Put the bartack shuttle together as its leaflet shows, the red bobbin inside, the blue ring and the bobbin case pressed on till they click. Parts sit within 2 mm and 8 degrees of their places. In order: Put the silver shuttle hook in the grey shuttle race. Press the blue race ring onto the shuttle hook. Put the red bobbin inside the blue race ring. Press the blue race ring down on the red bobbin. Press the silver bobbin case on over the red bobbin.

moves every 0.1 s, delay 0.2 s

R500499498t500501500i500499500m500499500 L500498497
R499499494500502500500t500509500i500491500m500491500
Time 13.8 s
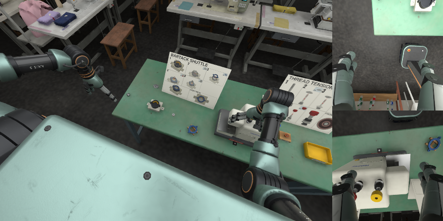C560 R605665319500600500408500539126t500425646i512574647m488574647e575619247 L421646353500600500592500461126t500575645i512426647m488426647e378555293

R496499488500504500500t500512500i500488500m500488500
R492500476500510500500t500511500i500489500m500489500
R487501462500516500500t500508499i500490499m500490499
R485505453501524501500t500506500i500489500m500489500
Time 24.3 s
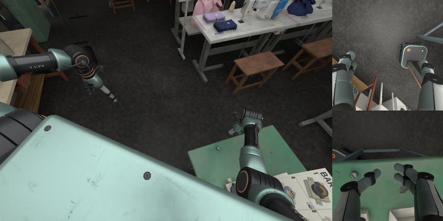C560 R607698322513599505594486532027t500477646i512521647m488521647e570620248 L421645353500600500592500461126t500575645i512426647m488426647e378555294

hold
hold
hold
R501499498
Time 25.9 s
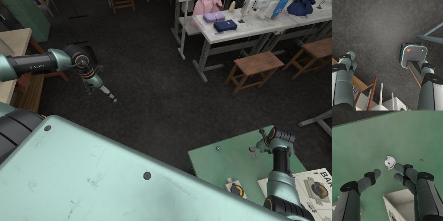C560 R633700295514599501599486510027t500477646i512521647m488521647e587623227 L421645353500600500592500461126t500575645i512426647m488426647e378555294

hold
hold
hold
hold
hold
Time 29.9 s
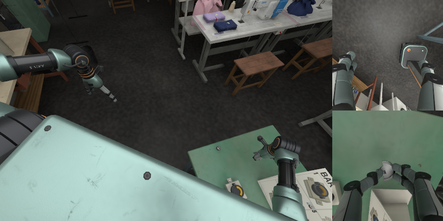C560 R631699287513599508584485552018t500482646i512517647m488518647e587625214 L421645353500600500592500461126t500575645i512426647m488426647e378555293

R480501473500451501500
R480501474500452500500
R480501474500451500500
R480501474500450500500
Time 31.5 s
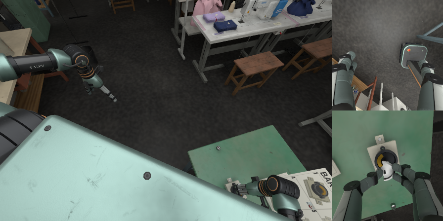C560 R597701247486599498402486485018t500482646i512517647m488518647e580619176 L421645353500600500592500461126t500575645i512426647m488426647e378555294

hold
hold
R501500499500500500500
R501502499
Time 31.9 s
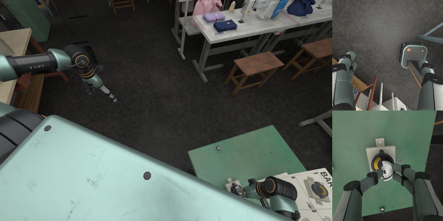C560 R596701245486599497405486473018t500482646i512517647m488518647e578619175 L421645353500600500592500461126t500575645i512426647m488426647e378555294

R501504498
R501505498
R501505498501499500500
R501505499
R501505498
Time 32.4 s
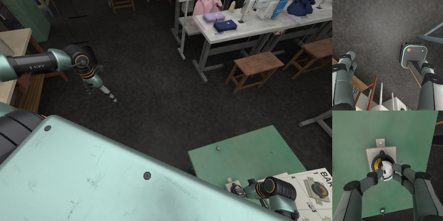C560 R596703245486599496405486473018t500482646i512517647m488518647e578619176 L421645353500600500592500461126t500575645i512426647m488426647e378555294

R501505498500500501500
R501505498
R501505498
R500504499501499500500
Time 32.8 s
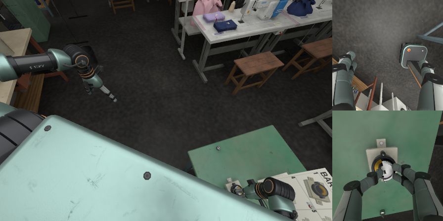C560 R596705244485599497405485472018t500482646i512517647m488518647e578620177 L421645353500600500592500461126t500575645i512426647m488426647e378555294

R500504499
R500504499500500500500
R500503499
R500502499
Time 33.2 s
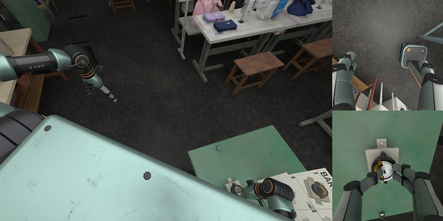C560 R596707244485599497405485471018t500482646i512517647m488518647e577620177 L421645353500600500592500461126t500575645i512426647m488426647e378555294

R500501499
R500502499
hold
R500499499
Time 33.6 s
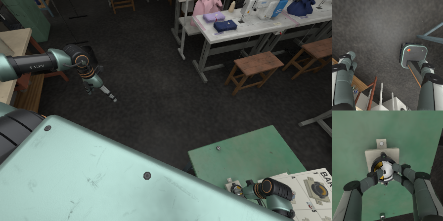C560 R596708244485599497405485472018t500483645i512517647m488518647e577621178 L421645353500600500592500461126t500575645i512426647m488426647e378555294

hold
hold
hold
hold
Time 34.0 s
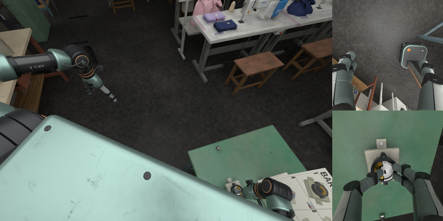C560 R596708244485599497405485472018t500483645i512517647m488518647e577621178 L421645353500600500592500461126t500575645i512426647m488426647e378555294

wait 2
Rt500508497i500494498m500493498
Rt500501499i500499499m500498499
Rt500497500i500503500m500502500
Rt500496500m500503500
Ri500504500
Ri500502500
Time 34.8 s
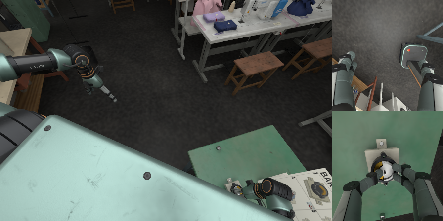C560 R596708244485599497405485472019t500482645i512517646m488518646e577621178 L421645353500600500592500461126t500575645i512426647m488426647e378555294

hold
hold
R500496499t500492500i500508500m500507500
R500491499t500484500i500513500m500513500
R500483499501501496500t500487500
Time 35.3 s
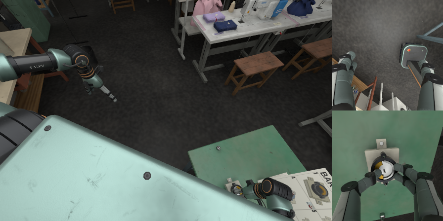C560 R596708244485599497405485472025t500479645i512520647m488521647e577621178 L421645353500600500592500461126t500575645i512426647m488426647e378555294

R500478498502501493500t500493500
R499481498502501490500
R499487498502501490500
R499493499501501493500
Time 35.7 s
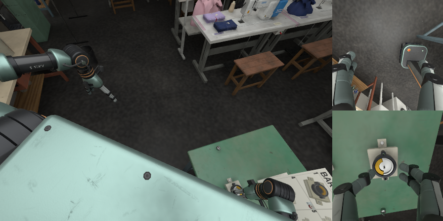C560 R596702244490599498404490472050t500465645i512532647m488532647e577619174 L421645353500600500592500461126t500575645i512426647m488426647e378555294

hold
hold
hold
hold
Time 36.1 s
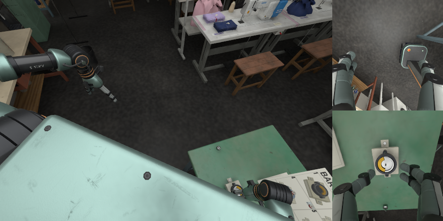C560 R596698244500600500404500473051t500465645i512533647m488533647e573618171 L421645353500600500592500461126t500575645i512426647m488426647e379555294

hold
R500500499
hold
hold
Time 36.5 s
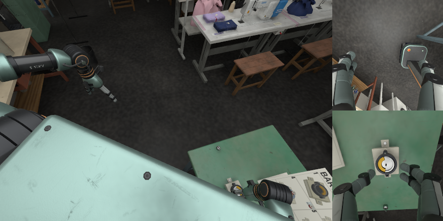C560 R596699244500600500404500473052t500465645i512533647m488534647e573618171 L421645353500600500592500461126t500575645i512426647m488426647e378555294

R500500499
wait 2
B501507493
B503519482
B507533469
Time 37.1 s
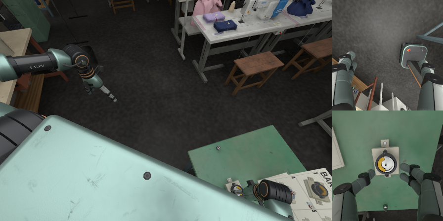C560 R596699244500600500404500473052t500465645i512533647m488534647e573618172 L421645353500600500592500461126t500575645i512426647m488426647e378555294

B510544459
B512554448
B513561441
B514563439
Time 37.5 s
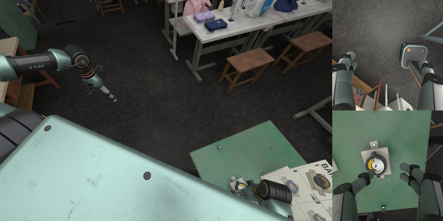C560 R595699245500600500404500473052t500465645i512533647m488534647e571619173 L420645353500600500592500461126t500575645i512426647m488426647e377555295

B515565437
B515562440
B513556446
B511547454
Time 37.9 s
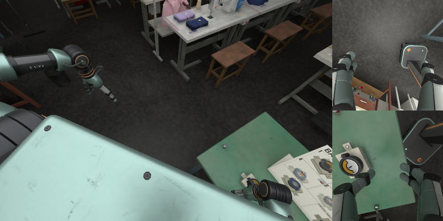C560 R597699244500600500404500473052t500465645i512533647m488534647e578618172 L421645353500600500592500461126t500575645i512426647m488426647e380555290

B507535466
B505523478
B502508491
hold
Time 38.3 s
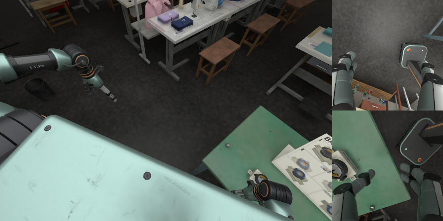C560 R597698243500600500404500473052t500465645i512533647m488534647e576618170 L422646352500600499592499461126t500575645i512426647m488426647e381555291

hold
hold
hold
hold
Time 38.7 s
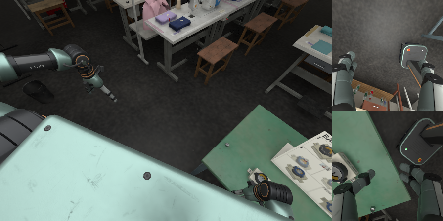C560 R596699244500600500404500473052t500465645i512533647m488534647e572618172 L421645353500600500592500461126t500575645i512426647m488426647e377555295

hold
hold
hold
R503500497500501500500
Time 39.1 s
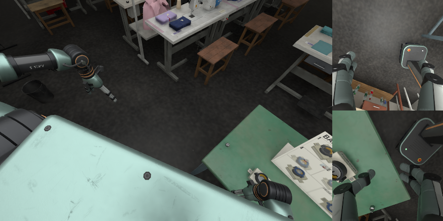C560 R596699244500600500404500473052t500465645i512533647m488534647e574618171 L421646353500600499592500461126t500575645i512426647m488426647e379555293

R507500493500505500500
R513500488500510500500
R525500478500518500500
R536500469500526500500
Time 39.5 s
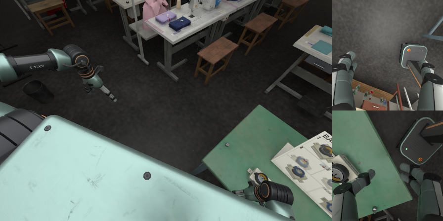C560 R598699243500600500402500478052t500465645i512533647m488534647e574618171 L421645353500600500592500461126t500575645i512426647m488426647e378555294

R544500462500531500500
R546500461501532501500
R546499461501533500500
R545499462500533500500
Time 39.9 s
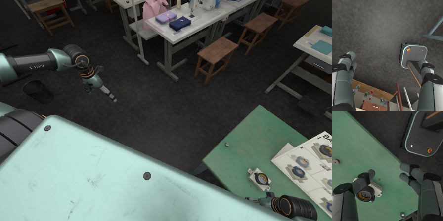C560 R613699230500600499401500515052t500465645i512533647m488534647e591606163 L421645353500600500592500461126t500575645i512426647m488426647e378555294

R544499462500533500500
R544500462500533500500
R546499461500533500500
R546499461500533500500
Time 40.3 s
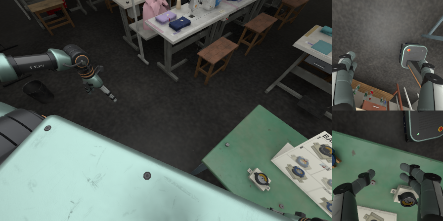C560 R631699215500600500419500558052t500465645i512533647m488534647e609588161 L421645353500600500592500461126t500575645i512426647m488426647e378555294

R545499461500533500500
R545500461500534500500
R544500462500532499500
R540500466500529499500
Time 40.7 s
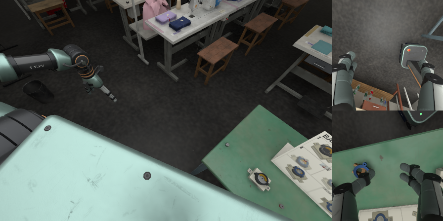C560 R650699199499600500455499589052t500465645i512533647m488534647e617577163 L421645353500600500592500461126t500575645i512426647m488426647e378555294

R529500474500522500500
R518499483500515500500
R508499492
hold
